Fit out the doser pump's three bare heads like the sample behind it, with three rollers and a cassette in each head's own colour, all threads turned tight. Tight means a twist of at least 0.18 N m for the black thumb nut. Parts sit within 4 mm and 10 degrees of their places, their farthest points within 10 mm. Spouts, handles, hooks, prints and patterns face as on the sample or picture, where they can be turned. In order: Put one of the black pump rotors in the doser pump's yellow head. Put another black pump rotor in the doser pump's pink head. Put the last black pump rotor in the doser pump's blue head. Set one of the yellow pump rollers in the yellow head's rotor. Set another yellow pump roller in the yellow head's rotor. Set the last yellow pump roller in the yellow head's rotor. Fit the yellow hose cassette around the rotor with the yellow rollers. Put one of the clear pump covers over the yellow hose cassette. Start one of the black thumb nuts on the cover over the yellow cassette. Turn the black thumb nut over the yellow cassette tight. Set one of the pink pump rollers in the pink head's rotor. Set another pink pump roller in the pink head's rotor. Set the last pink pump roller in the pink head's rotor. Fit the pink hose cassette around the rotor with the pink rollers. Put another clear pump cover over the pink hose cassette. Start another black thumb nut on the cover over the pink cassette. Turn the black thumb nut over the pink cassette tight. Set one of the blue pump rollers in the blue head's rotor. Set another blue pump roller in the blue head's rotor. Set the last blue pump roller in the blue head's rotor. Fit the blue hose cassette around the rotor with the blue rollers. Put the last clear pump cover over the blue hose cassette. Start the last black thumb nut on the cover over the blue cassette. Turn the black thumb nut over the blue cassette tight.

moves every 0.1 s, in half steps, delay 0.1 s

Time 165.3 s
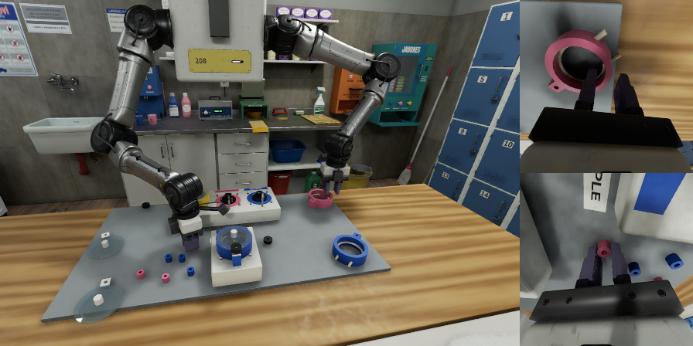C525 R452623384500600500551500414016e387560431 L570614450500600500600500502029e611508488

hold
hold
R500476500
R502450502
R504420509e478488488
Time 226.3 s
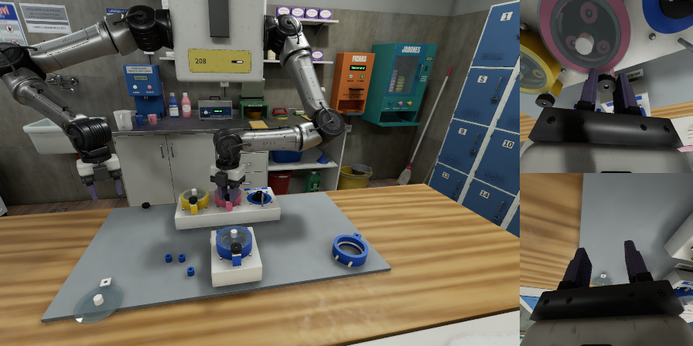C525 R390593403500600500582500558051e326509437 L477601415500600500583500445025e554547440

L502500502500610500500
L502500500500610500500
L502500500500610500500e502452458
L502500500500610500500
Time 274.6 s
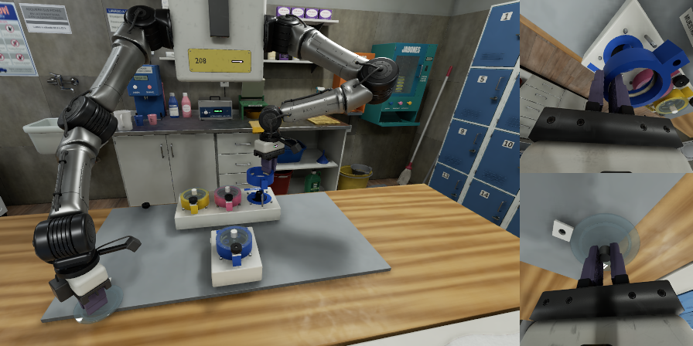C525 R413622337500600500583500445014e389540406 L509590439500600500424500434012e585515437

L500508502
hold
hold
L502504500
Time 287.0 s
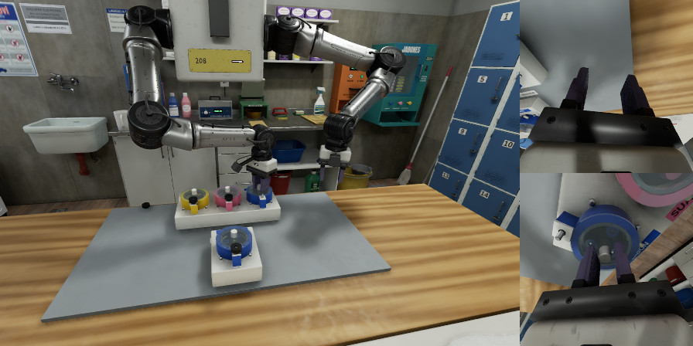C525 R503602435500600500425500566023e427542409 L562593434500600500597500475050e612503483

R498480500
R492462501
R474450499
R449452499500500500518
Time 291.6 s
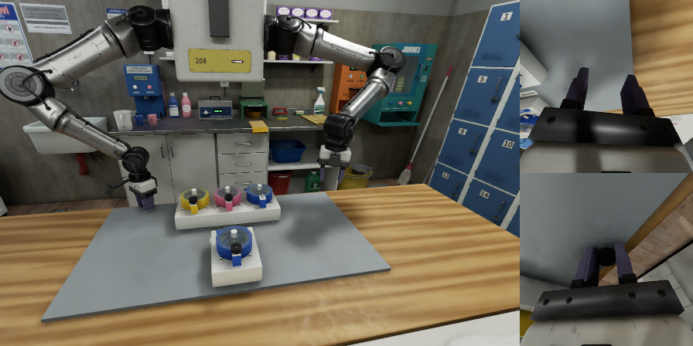C525 R399624435500600500421500561025e340522425 L562593434500600500597500475050e612503483

hold
hold
R502478500
R508454499
R525430494500496500500
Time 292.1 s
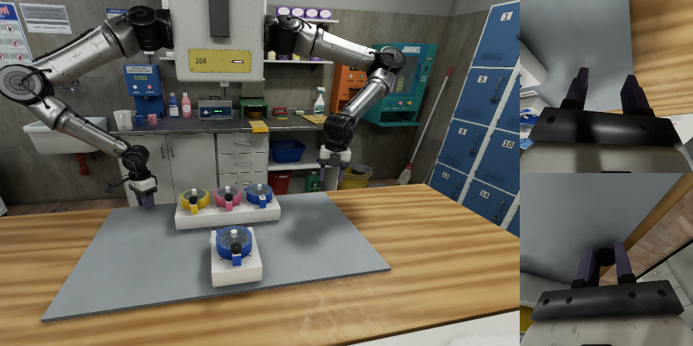C525 R400617435500600500421500561025e338520425 L562593434500600500597500475050e612503483

R548420491500494500500
R573422489500490500500
R590432488500488500500e551506442
R598444485500486500500
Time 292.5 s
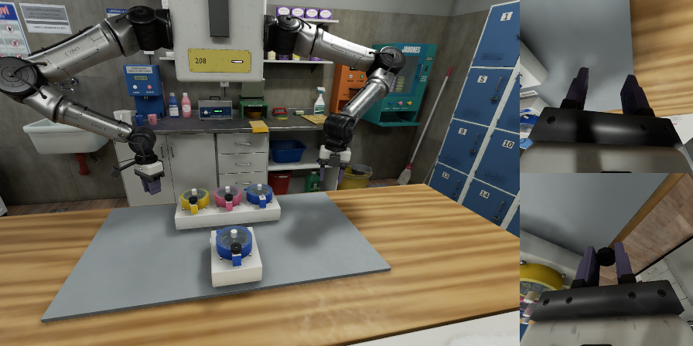C525 R413604433500600500417500556025e343518418 L562593434500600500597500475050e612503483

R603452484500484500500
R606460485500484500500
R608466485500486500500
R609470483500486500500
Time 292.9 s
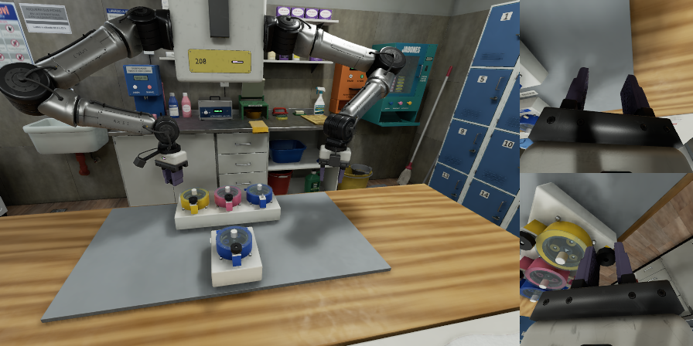C525 R435595430500600500412500547025e362522405 L562593434500600500597500475050e612503483

R609474483500484500500
R611478484500484500500
R613480484500484500500
R613482484500484498500
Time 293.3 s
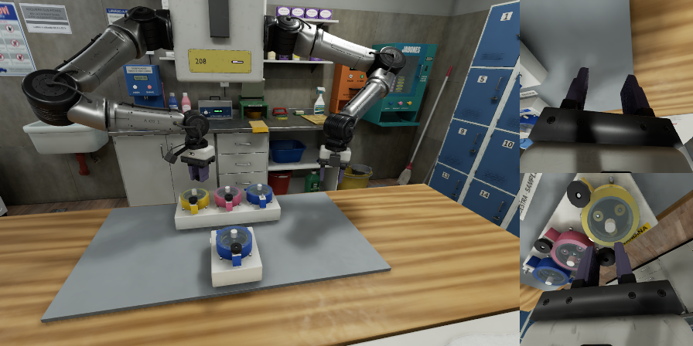C525 R458590427500600500407500536025e384525396 L562593434500600500597500475050e612503483

R611484482500484498500
R611488484500484500500
R611490484500484500500e610490490
R613494484500484498500
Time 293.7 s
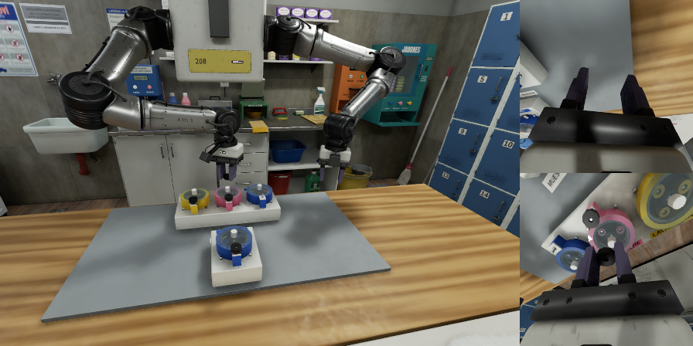C525 R481587423500600500403500525025e407524393 L562593434500600500597500475050e612503483

R609500481500484498500
R598508485500486500500
R581514488498490500500
R550522493498494500500
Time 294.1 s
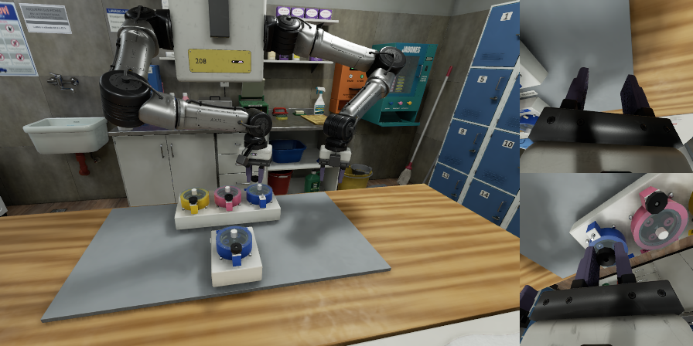C525 R502588420500600500401500515025e426523395 L562593434500600500597500475050e612503483

R521528498
R502520498
hold
hold
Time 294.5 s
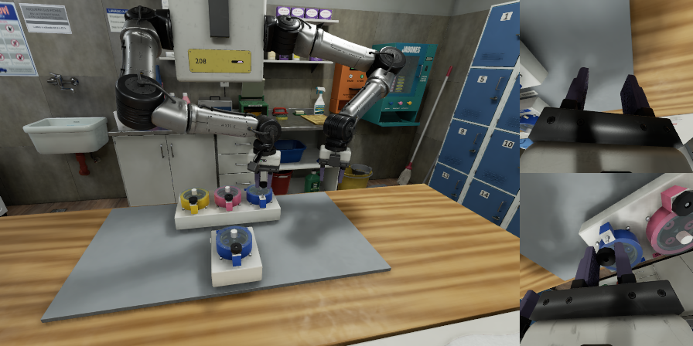C525 R504592420500600500401500514025e429525397 L562593434500600500597500475050e612503483

R500500500
R500502502
R500512502
R498520502
R498526502
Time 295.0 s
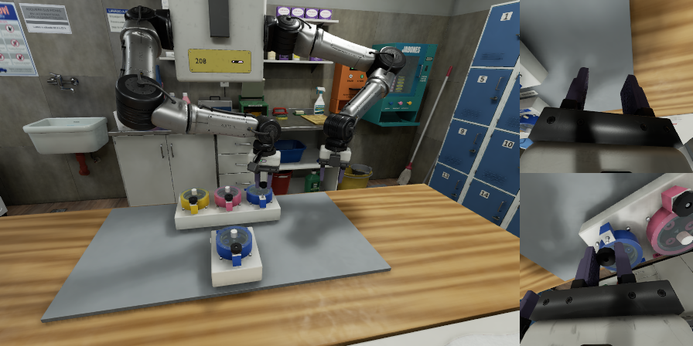C525 R504594420500600500401500514025e429526397 L562593434500600500597500475050e612503483

R498526502
R500522502
R502516500
R502516500
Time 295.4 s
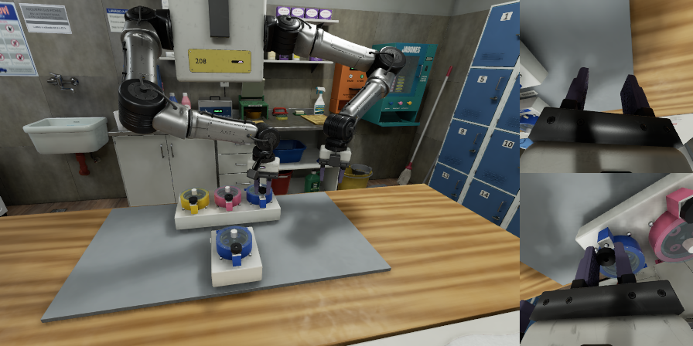C525 R504599420500600500401500514025e429529399 L562593434500600500597500475050e612503483

R500518500
R500514500
hold
hold
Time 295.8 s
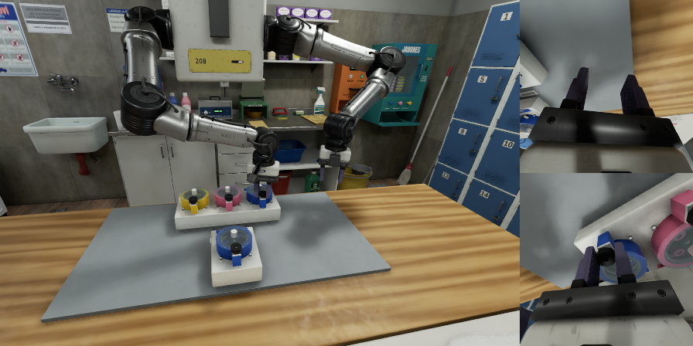C525 R504601420500600500401500514025e429530399 L562593434500600500597500475050e612503483

R502504500500544500500
R502504500500588500500
R502504500500612498500
R502504502502612498500
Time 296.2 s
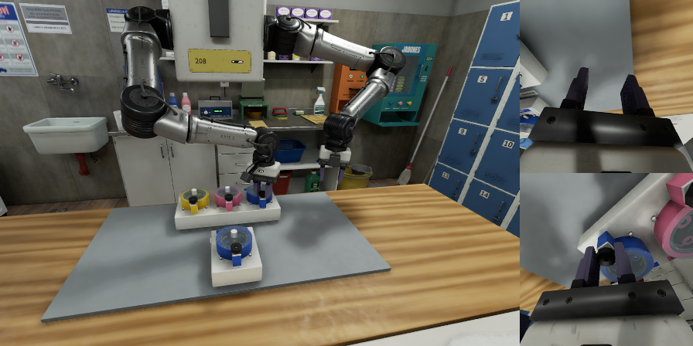C525 R504601420500600500419500559025e427535403 L562593434500600500597500475050e612503483

R502504502502614500500e487538528
R502504502500614500500
R502504502500614498500
R502504502500614498500
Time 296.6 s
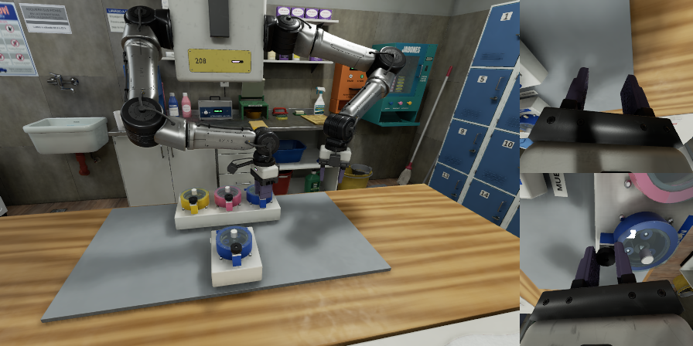C525 R504601420500600500477500597025e424543409 L562593434500600500597500475050e612503483

R502504502500614500500
R502504502500614498500
R502504502500612498500e494538542
R501504504500612498500
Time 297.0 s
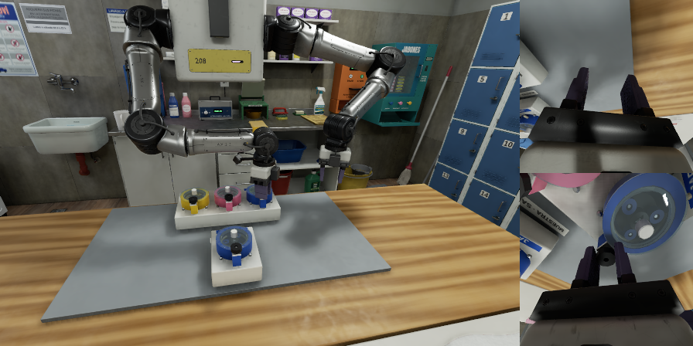C525 R504601420500600500554500584025e423551417 L562593434500600500597500475050e612503483

R501504504500614498500
R501504504500614500500
R501504504500614500500
R501504504500614498500e506532556
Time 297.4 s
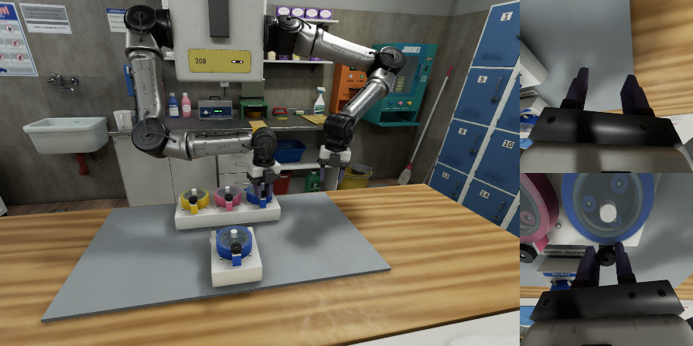C525 R504601419500600500598500520025e423559428 L562593434500600500597500475050e612503483

R501504504500614498500
R502504502500612500500
R504504503500614500500
R504504503500606498500e517522560
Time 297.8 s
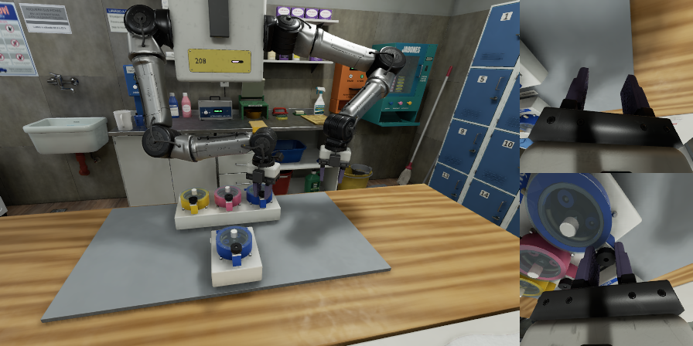C525 R504601420500600500583500443025e426565441 L562593434500600500597500475050e612503483

R504504503500570498500
hold
R504504503500506500500
hold
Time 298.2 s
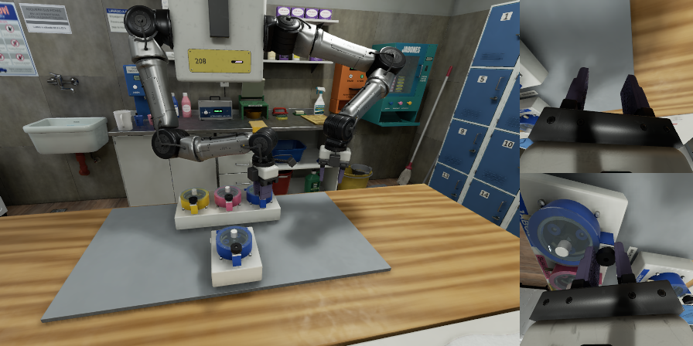C525 R504601420500600500553500415025e427566445 L562593434500600500597500475050e612503483

hold
R504504503500500500511
hold
hold
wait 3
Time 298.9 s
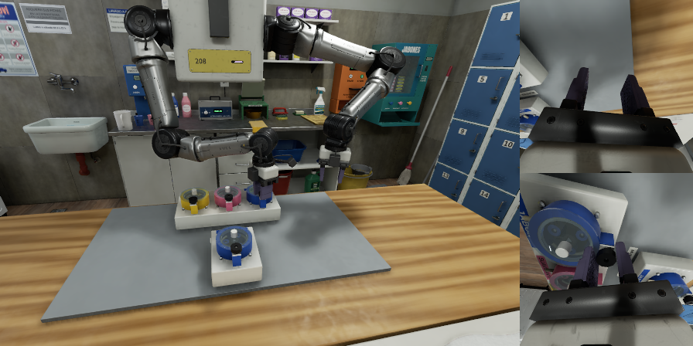C525 R504601420500600500553500415036e427566446 L562593434500600500597500475050e612503483

R498500498500492500500
R500498498500454498500
R500498500500414498500
R498498498500392500500e480474433
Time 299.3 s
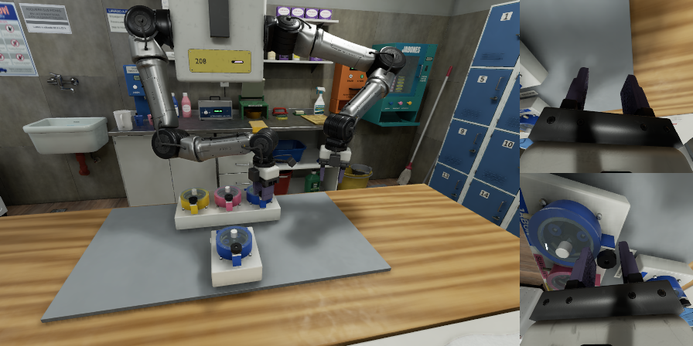C525 R504601420500600500576500435036e426565441 L562593434500600500597500475050e612503483

R498500500500386500500
R500500498500386500500
R500500500500386500500
R500500500500386500500e493464440
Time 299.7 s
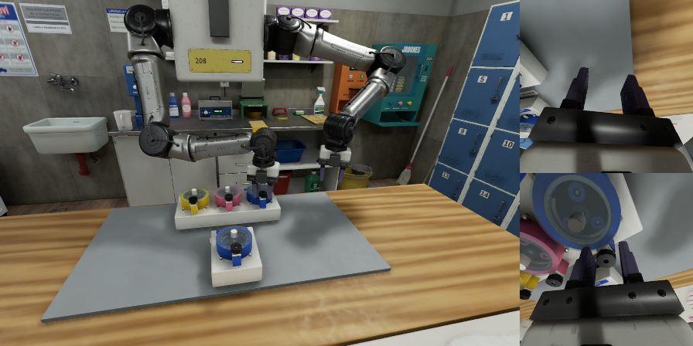C525 R504601420500600500600500501036e423559428 L562593434500600500597500475050e612503483

R500498500500386500500
R500498500500386500500
R500500500500386500500
R500500500500386500500
